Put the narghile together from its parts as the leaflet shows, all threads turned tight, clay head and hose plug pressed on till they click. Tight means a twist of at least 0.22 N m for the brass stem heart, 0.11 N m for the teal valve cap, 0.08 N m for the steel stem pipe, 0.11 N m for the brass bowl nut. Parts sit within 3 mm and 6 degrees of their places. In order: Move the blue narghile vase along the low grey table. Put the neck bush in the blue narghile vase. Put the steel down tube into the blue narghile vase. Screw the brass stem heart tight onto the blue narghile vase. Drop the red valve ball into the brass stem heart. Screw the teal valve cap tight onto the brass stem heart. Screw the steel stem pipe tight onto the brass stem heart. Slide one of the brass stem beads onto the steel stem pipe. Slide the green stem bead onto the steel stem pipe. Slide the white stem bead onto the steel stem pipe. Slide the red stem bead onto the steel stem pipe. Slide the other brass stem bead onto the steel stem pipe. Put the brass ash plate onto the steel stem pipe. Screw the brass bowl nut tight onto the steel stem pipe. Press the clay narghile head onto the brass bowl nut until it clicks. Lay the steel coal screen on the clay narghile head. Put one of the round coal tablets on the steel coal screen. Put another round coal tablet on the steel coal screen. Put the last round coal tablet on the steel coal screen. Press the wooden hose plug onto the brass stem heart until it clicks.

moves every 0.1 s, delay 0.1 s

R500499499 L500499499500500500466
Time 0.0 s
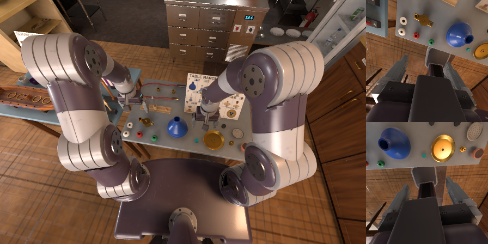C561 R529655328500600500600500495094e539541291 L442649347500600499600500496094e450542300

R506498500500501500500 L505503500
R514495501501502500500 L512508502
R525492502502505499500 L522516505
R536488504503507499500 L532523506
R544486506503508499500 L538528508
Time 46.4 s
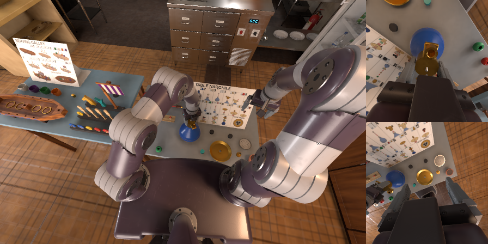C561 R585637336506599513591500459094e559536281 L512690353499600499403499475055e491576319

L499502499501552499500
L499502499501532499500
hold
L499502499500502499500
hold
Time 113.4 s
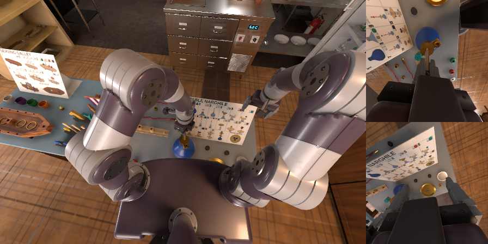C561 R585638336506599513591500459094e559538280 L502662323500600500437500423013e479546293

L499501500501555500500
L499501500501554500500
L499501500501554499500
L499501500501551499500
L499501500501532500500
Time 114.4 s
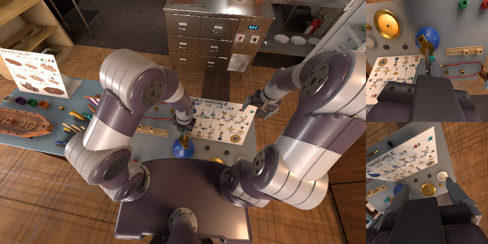C561 R585638336506599513591500459094e559538280 L502662323500600500410500543013e479546294

hold
hold
L499498498501487499500
L498498498501465499500
L498498498500450500500
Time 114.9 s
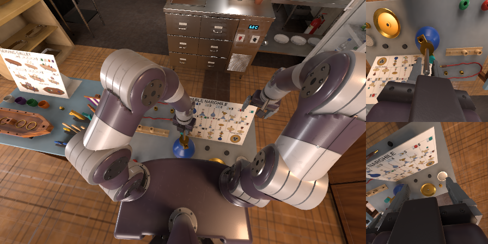C561 R585638336506599513591500459094e559538280 L502662323500600500404500529028e479546293

L499499499499445500500
L499499500500445500500
L499499500500446500500
L500499499500445500500
L499499499499445500500
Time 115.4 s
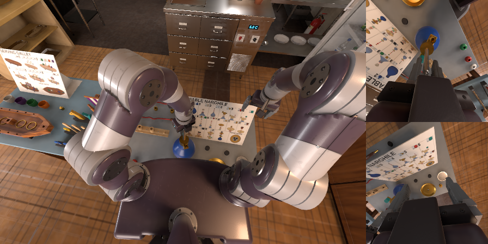C561 R585638336506599513591500459094e559538280 L501662323500600500419500441028e479546293

L499500499499445500500
L499500499500446500500
L499499499500445500500
L500499499500445500500
L500499499500445500500
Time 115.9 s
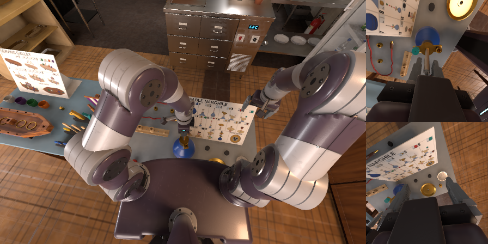C561 R585638336506599513591500459094e559538280 L501662323500600500510500401028e479546293

L499500499500445500500
L499500499500445499500
L499499499500445499500
L499499499499445500500
L499499499499446500500
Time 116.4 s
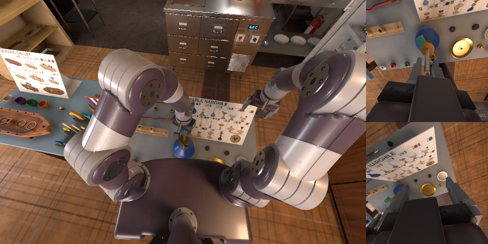C561 R585638336506599513591500459094e559538280 L501662323500600500595500469028e479546293

L499499499500446500500
L499500499500445500500
L500500499500445499500
L500499499500445499500
L499499499500445500500
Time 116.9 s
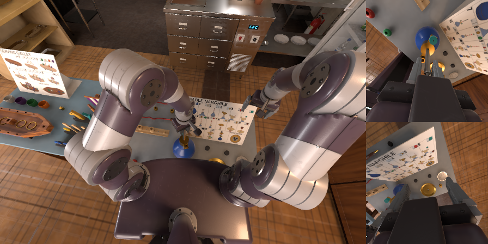C561 R585638336506599513591500459094e559538280 L501662323500600500582500557028e479546293

L499499499500446500500
L499499499500446500500
L499500499500446500500
L499500500500445500500
L500499499500445500500
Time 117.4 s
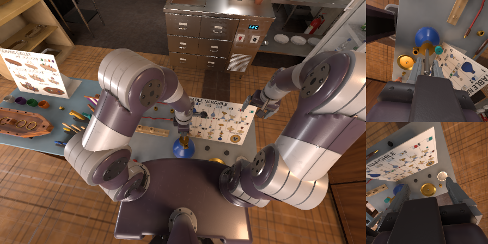C561 R585638336506599513591500459094e559538280 L501662323500600500491500600028e479546293

L500499499500458500500
L499499499500480500500
hold
hold
hold
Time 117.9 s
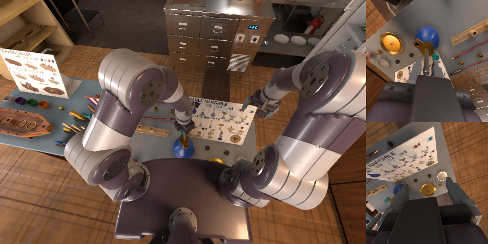C561 R585638336506599513591500459094e559538280 L501662323500600500437500578028e479546293

L500500500500500500472
hold
hold
hold
L499499499500504499500
L499500499500523499500
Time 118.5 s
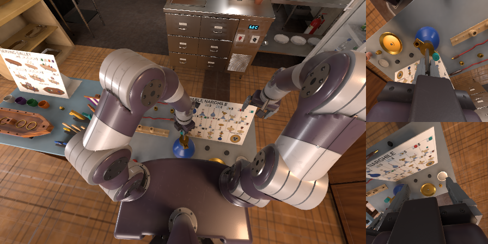C561 R585638336506599513591500459094e559538280 L502662323500600500437500578013e479546293

L499500500500544500500
L499500499501553500500
L499501499501554500500
L499501499500554500500
L499501499500555500500
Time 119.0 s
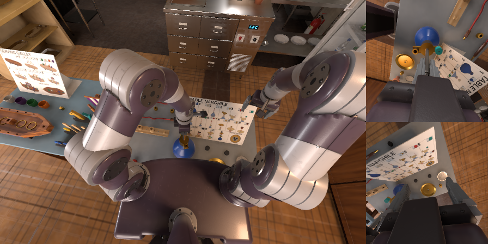C561 R585638336506599513591500459094e559538280 L502662323500600500508500600013e479546293

L499501499500554500500
L499501499500554500500
L499501499500554500500
L499501499500555500500
L499501499500555500500
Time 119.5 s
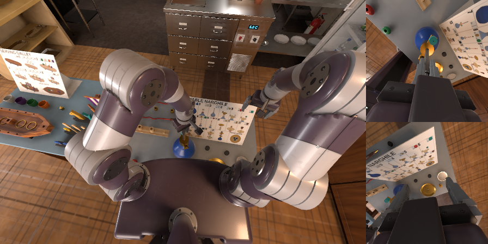C561 R585638336506599513591500459094e559538280 L502662323500600500590500544013e479546293

L499501498501555500500
L498501498501554500500
L498501499500554500500
L498501499500555500500
L498501498501556500500
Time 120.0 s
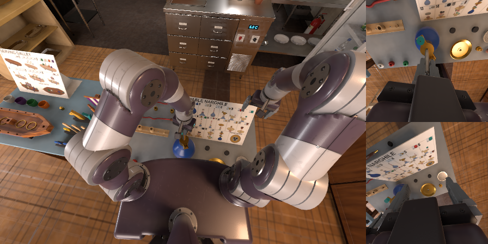C561 R585638336506599513591500459094e559538280 L502662323500600500584500445013e479546293

L498501499501555500500
L498501499500555500500
L498501499500555500500
L498501499501555500500
L498501499501554500500
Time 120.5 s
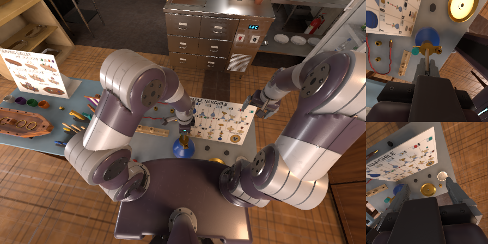C561 R585638336506599513591500459094e559538280 L502662323500600500494500400013e479546293

L498501499500555500500
L498501499500555500500
L498501499500555500500
L498501500500554500500
L498501500500555500500
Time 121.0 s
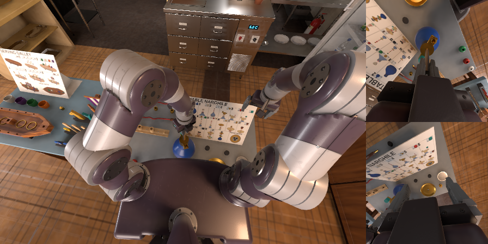C561 R585638336506599513591500459094e559538280 L502662323500600500411500455013e479546293

L498501500501555500500
L498501500501551500500
L499501500500532500500
hold
hold
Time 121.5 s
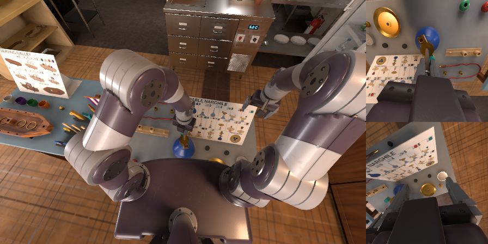C561 R585638336506599513591500459094e559538280 L502662323499600500410500543013e479546293

hold
L499501500500500500515
hold
hold
L499499499
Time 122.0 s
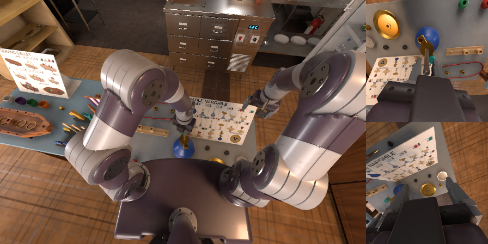C561 R585638336506599513591500459094e559538280 L502662323499600500410500543028e479547293

L499498498501487499500
L498498498500465499500
L498498499500450500500
L499498499500445500500
L500499499500446500500
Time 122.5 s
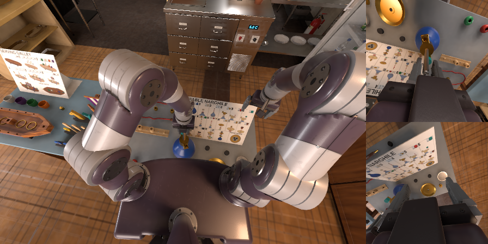C561 R585638336506599513591500459094e559538280 L501662323500600500400500499028e479546293

L499500499499445500500
L499499499499445500500
L499499499500445500500
L499499500500445500500
L499500499500445500500
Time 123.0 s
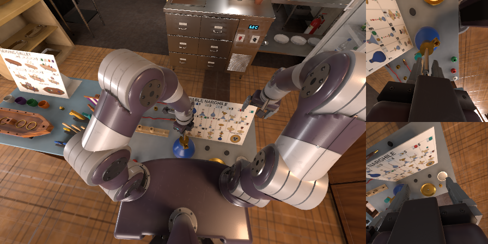C561 R585638336506599513591500459094e559538280 L501662323500600500450500414028e479546293

L500500499500445500500
L500499499500446500500
L499499499499445500500
L499499499499445499500
L499500499500445499500
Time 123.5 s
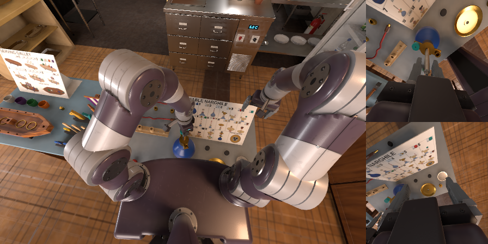C561 R585638336506599513591500459094e559538280 L501662323500600500549500413028e479546293

L499500499500446500500
L499499499500446500500
L500499499500445500500
L500499499500445500500
L499499500500445500500
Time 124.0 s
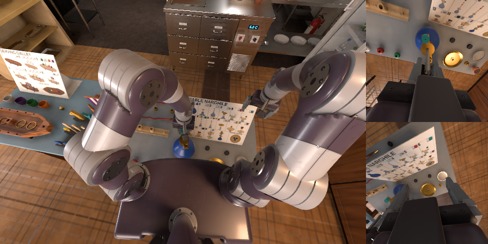C561 R585638336506599513591500459094e559538280 L501662323500600500600500499028e479546293

L499499500500445499500
L499500499500445499500
L499500499500446500500
L499499499500446500500
L500499499500445499500
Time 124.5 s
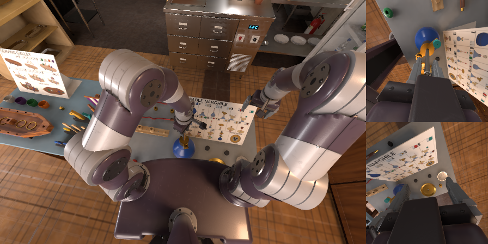C561 R585638336506599513591500459094e559538280 L501662323499600500542500591028e479546293

L499499499500446499500
L499499499500445500500
L499500499500445500500
L500500499500457500500
L499499499500480500500
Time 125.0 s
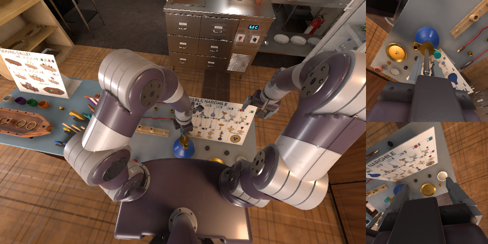C561 R585638336506599513591500459094e559538280 L501662323500600500452500588028e479546293

hold
L499499499500500500500
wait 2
L501500500
L501500500500500500472
hold
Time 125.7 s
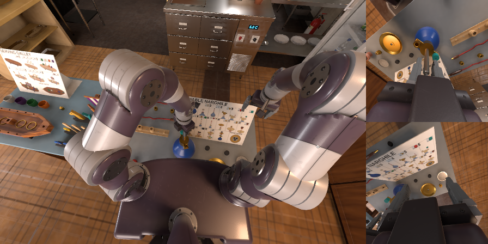C561 R585638336506599513591500459094e559538280 L502662323500600500437500578028e479546293

hold
hold
L499499499500513499500
L499500499500535500500
L499500499500550500500
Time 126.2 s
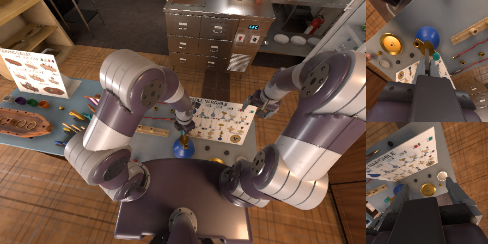C561 R585638336506599513591500459094e559538280 L502662323500600500449500586013e479546293

L499501499500554500500
L499501499500554500500
L499501499500555500500
L499501499500555500500
L499501499500555500500
